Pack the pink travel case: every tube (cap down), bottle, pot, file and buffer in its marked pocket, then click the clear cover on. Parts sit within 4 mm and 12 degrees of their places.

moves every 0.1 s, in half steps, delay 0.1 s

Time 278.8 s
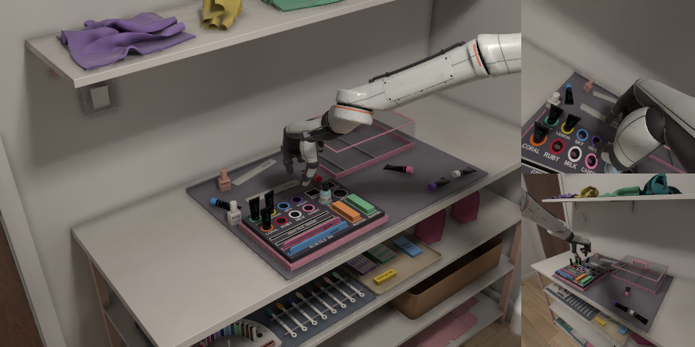C532 R518693567486599505449488585025t521534676i521598678m509562606r486557594l470556585e634593504

R624510542489496507500i500501500
R622512541492496505500
R607512536495496501500
R582510526496496500500
R568510523497496498500
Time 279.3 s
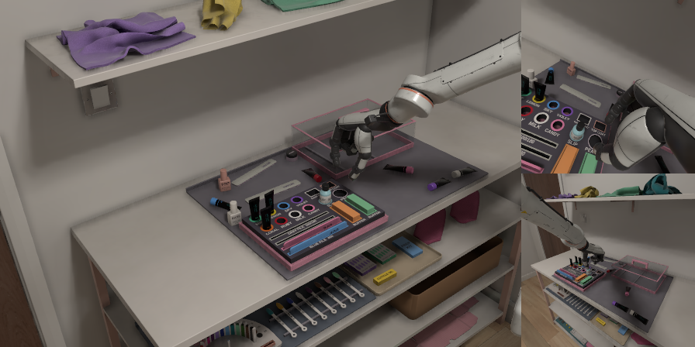C532 R549696577479598497446491584026t521533677i522599678m509562606r486557594l470556585e655586501

R565510520498498499500
R562508521497498501500
R560510520497496498500
R560510520498496499500
R560510517498496499500
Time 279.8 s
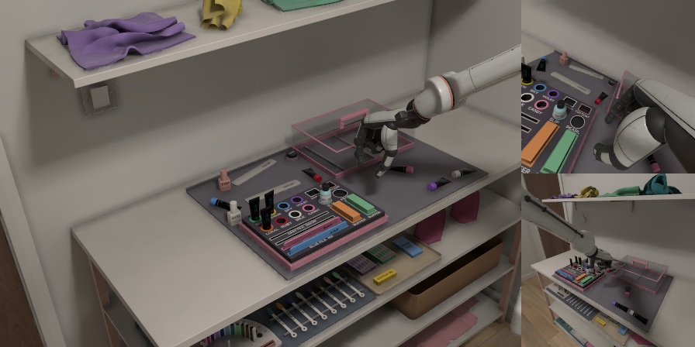C532 R565699582479598494444493582026t521533677i522599678m509562606r486557594l470556585e662585499

R563510519498496499500
R570510524497496501500
R576512525497496501500
R586514528497494501500
R604520533497492498500
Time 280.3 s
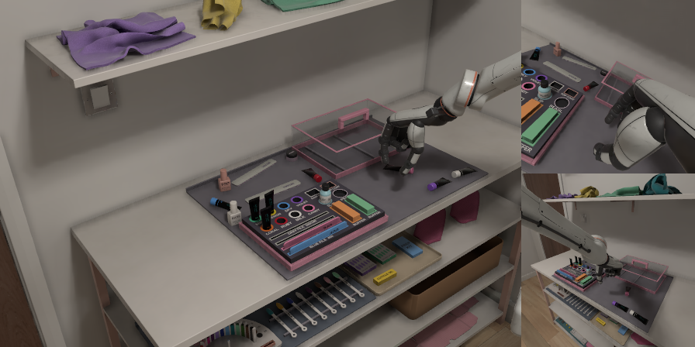C532 R584702588478597491441494580026t521533677i522599678m509562606r486557594l470556585e666585497

R617522538497492498500
R622522538496492500500
R612522535496494500500
R587518527497494498500
R557512518
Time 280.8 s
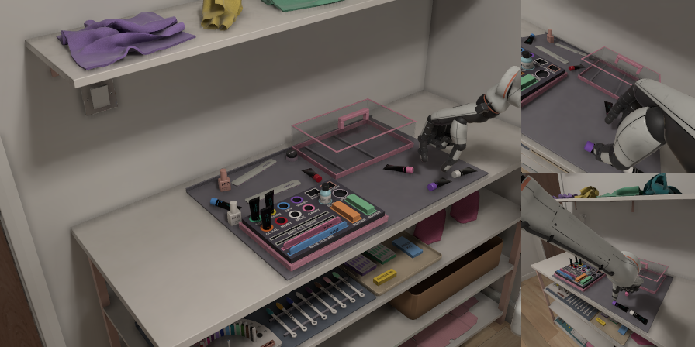C532 R613707597477596486436496577026t521533677i522599678m509562606r486557594l470556585e667585502

R525506508
R507502500
hold
hold
hold
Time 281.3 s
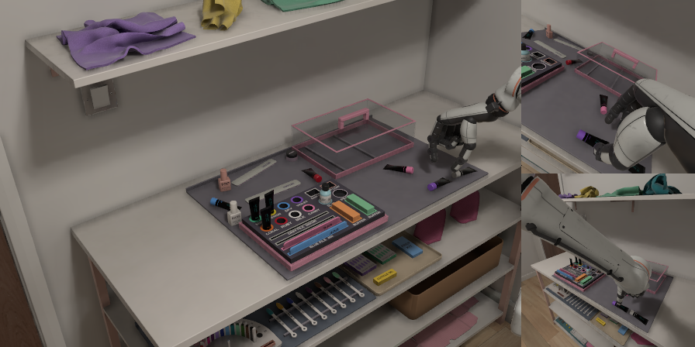C532 R619708599478596485435497576026t521533677i522599678m509562606r486557594l470556585e668586505

hold
R498500499
R497502498
hold
hold
hold
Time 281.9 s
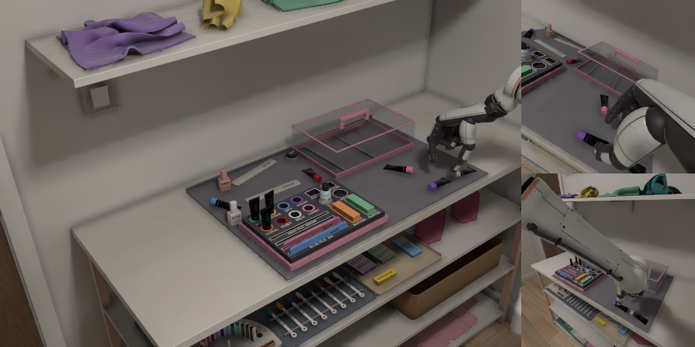C532 R618708599479597485435497576026t521533677i522599678m509562606r486557594l470556585e668586505

R487516483
R475534468
R475548471
R485550482
R494544491
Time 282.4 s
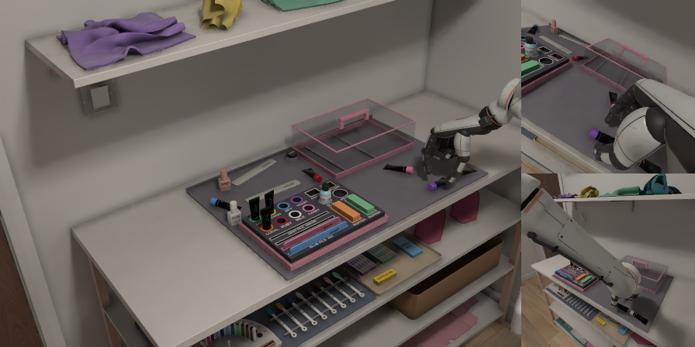C532 R614716594479597485435498576026t521533677i522599678m509562606r486557594l470556585e667586507

R498534496
R501518498500502500500
hold
hold
hold
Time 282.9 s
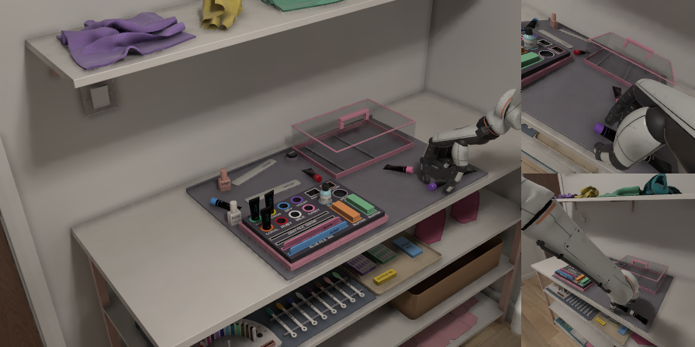C532 R614722593479597485435498576025t522534676i522599678m509562606r486557594l470556585e666587511

R498504499t499504500i500496500
R498502499
Ri499496500
Rt499505500i499496500
Rt500505500i500495500
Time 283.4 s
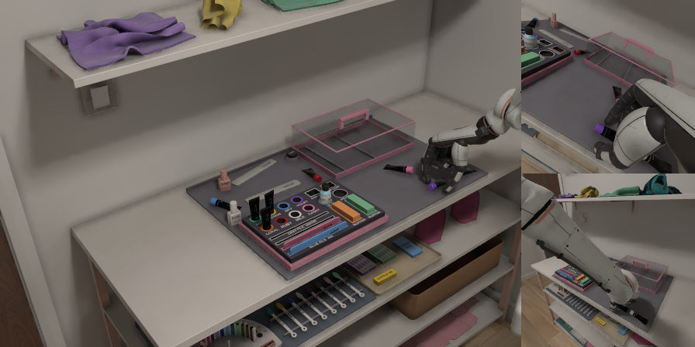C532 R614722593480597484435499576022t522535677i521596678m509562605r486557594l470556585e666587511

Rt499506500i500495500
Rt499506500i500495500
Rt499507499i500495500
Rt499507499i500494500
Rt499507499i500494500
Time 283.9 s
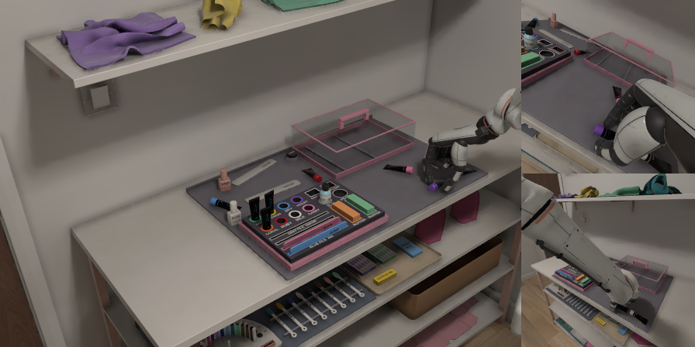C532 R613722593479597485435499576013t522541677i522588678m509562605r486557594l470556585e666587511

Ri501494500
Rt499505500i501494500
Rt499501500i500498500
R500502500t500508498i501493497m500500498r500500499l500500499
R500500500t500515495i502486494m500499495r500500496l501500496
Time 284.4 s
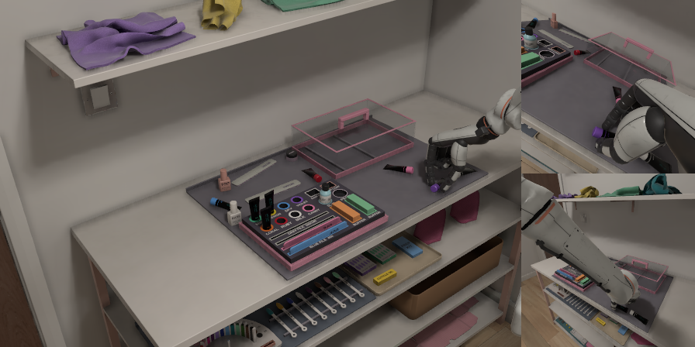C532 R613722593479597485435498576007t522543677i522583679m509562605r486557594l470556585e666587511

R500486500t501522493i503481493
R500466504501502503500m500500495r500500496l501501496
R495448527502512501500t501517495i502485495m500500495r500500496l501501496
R491440553500524500500t501510497i502490497r500501496
R487438572500534500500t501513496i502489496m500500496r500501496l500501497
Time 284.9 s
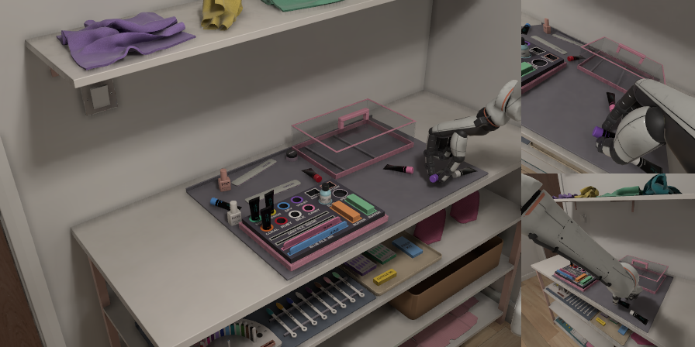C532 R613714597478597487440497580005t522545676i523581678m509562598r486557587l470557578e666586507

R485442580500538500500t501515496i502487496m500500496r500501496l500501497
R482448580500536500500t501517495i502484494m500500496r500501496l500501497
R483452578503532499500t502520494i503482493m500500496r500501496l500501497
R484458581503528499500m500501496r499501497l500501497
R484462588503526499500r499502498l500501498
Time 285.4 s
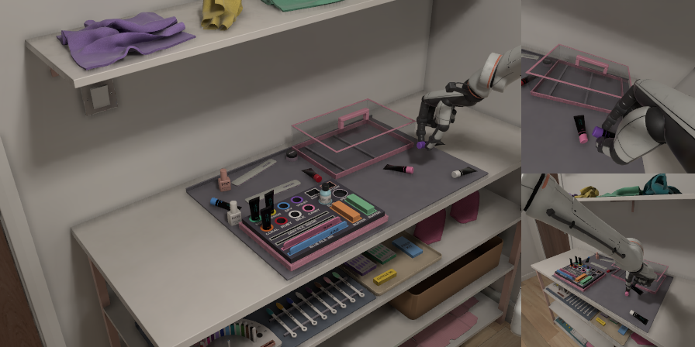C532 R608700619474596493469498595005t522545676i523581678m509562592r486558581l469558574e665586508

R484472596503520499500m500502498
R483478597503514499500
R482484599503510499500r500502499
R484490600503506499500
R485498594
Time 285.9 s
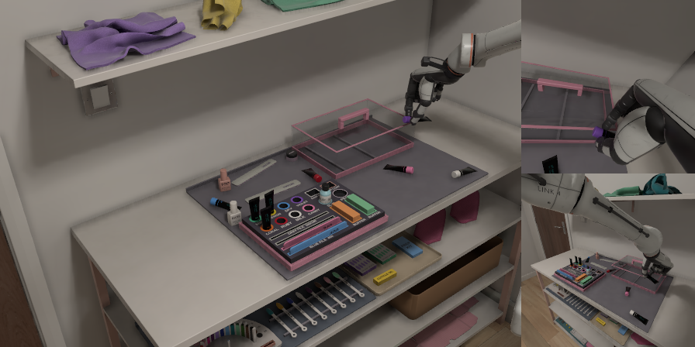C532 R604694646474597497483499599006t522545676i523581678m509564589r486561579l469559572e659591523

R489508580502504501500
R492518551
R497528524504502500500
R500522504
Rt502519494i503483494
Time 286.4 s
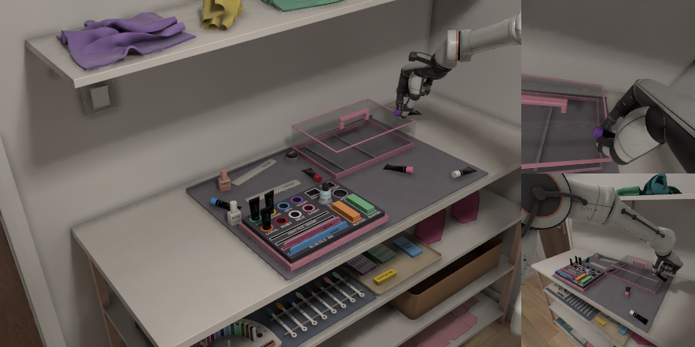C532 R601698661474597497485499599006t522545676i523581678m509564589r486561579l469559572e655600539

Rt501513497i501489497m500500499
R502498497t501509498i501493498
Rt501508498i501493498
Rt500503499i501496499
Rt500500499i500499500m500500501
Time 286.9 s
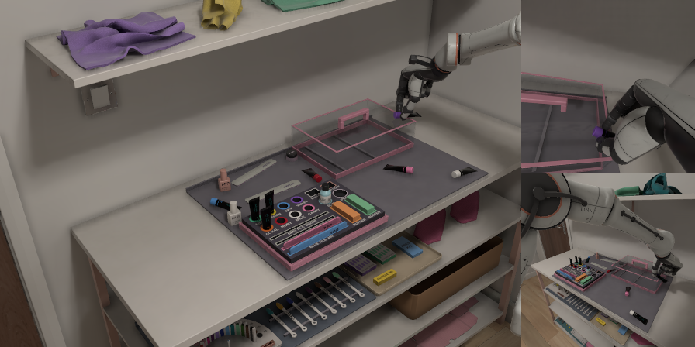C532 R601699661474597498485498599007t522545676i523582678m509564589r486561579l469559572e655600539

Rt500499500i500501500
Rt500499500i500501499
Rt500498500i500502499
Rt500497500i499504500
Rt500492500i499511500m500498506r500498506l501498505
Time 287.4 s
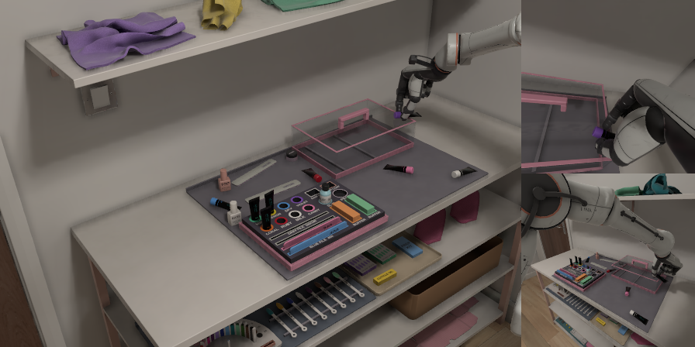C532 R602699661474597498485498599011t522542676i523584678m509564590r486561579l469559572e655600539

Rt500495500i499510500m500500506r500498505l500498504
Rt499498500m500500507r500497509l501497508
Rt499501500m500500504r500499506l500499505
Rm500497507r500500505l500500504
Rm499498506r500500503l501500502
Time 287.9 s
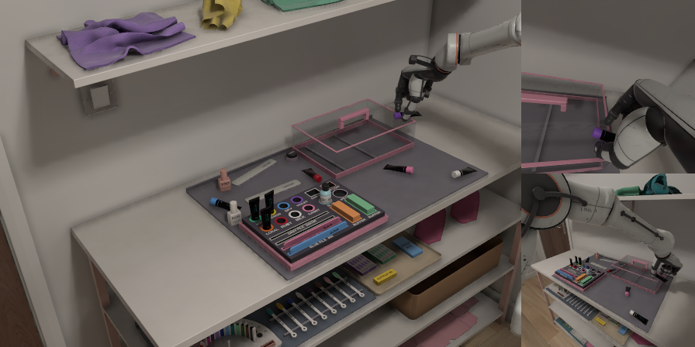C532 R602699661474597498485498599020t521537676i522595678m509563598r486558589l469556581e655600539

R507478497498502499500m499499505r500500503l501500502
R515452495494506499500m500501503l501500502
R545452492481516496500r500499502l500500502
R581482486465530493500m500501502
R606504482453540493500r500499501
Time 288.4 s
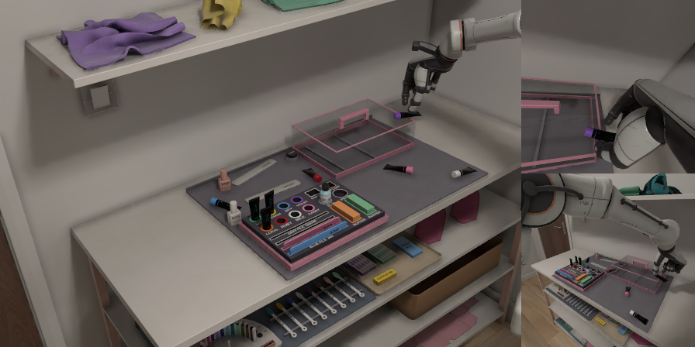C532 R608692660475597491494508600020t521538676i522595678m509562605r486557593l469556584e656599537

R613510484449542495500
R604510486449542500500
R589512488450542505500
R567516494452544510500
R544518501451544515500
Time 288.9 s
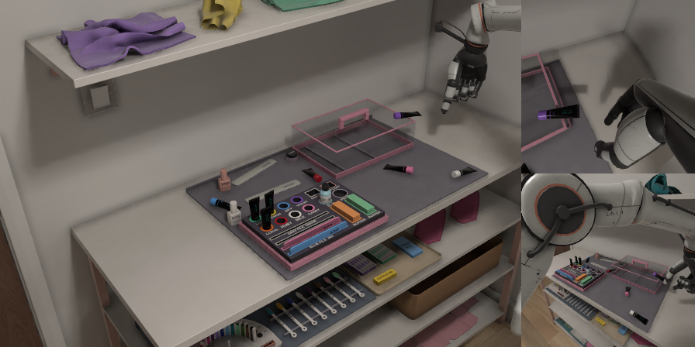C532 R634694655463585461532550580020t521538676i522595678m509562605r486557594l469556584e662605548

R519520507452544522500
R497522512456544527500
R479524515458546531500
R469524516462548536500
R464526518467550539500
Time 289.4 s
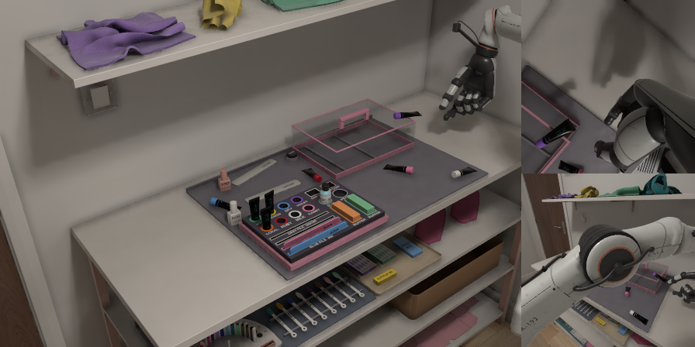C532 R633698658428554457541584535020t521538676i522595678m509562605r486557594l469556584e668625566

R462524517472550542500
R467520513479544539500
R476516509485536533500
R485508505490524520500
hold
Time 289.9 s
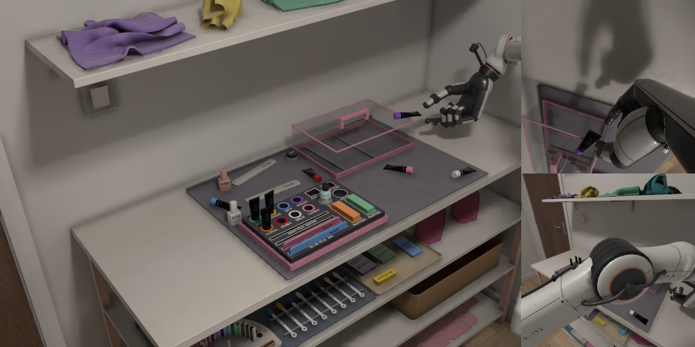C532 R623702663403518482518598503020t521538676i522595678m509562605r486557594l469556584e674631569

hold
hold
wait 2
R498498496
hold
hold
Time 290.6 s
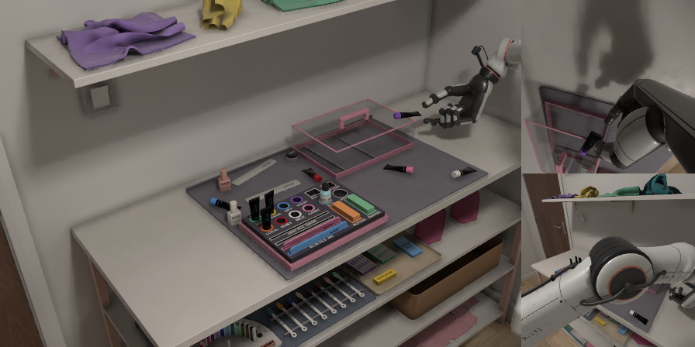C532 R623702664403517484517598502020t521538676i522595678m509562605r486557594l469556584e674631569

hold
R480498498502496501500t500503500i499497500
R460498497502494501500t500504500i499496500
R453500497500492500500t500504500i500495500
R461498500500492500500t500504500i500495500
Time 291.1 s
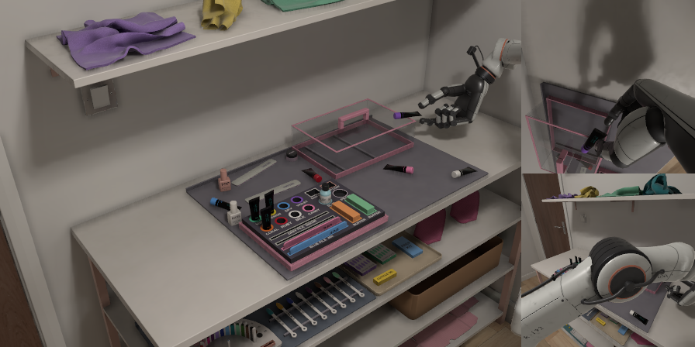C532 R619702664403517482517599503016t521540676i521593678m509562605r486557594l469556584e672632569

R478498498t500504500i500495500
R492498498i500495500
Rt500503500i501495500
Rt500503500i501495500
Rt500504500i501495500
